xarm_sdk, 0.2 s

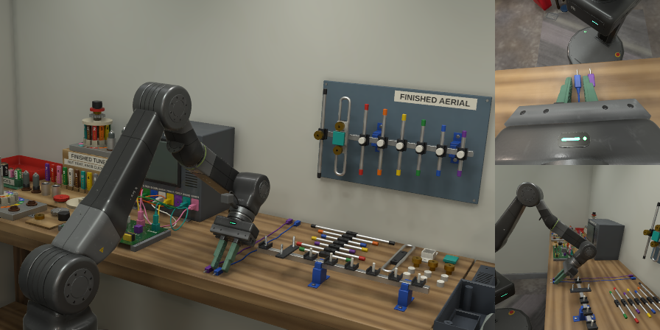R 437 208 20, -47 -48 -74, -72 69 0, 21. Base. Camera 99 -1245 644, 26 94 -24, 97 -25 4
arm.set_servo_cartesian([436.6, 207.6, 20.1, 179.7, -41.9, -133.7])
arm.set_gripper_position(160)
base.move(0.0, 0.0, 0.0)

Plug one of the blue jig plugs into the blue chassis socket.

arm.set_servo_cartesian([437.1, 207.2, 19.6, 179.7, -41.9, -133.7])
arm.set_gripper_position(0)
base.move(0.0, -0.1, 0.0)
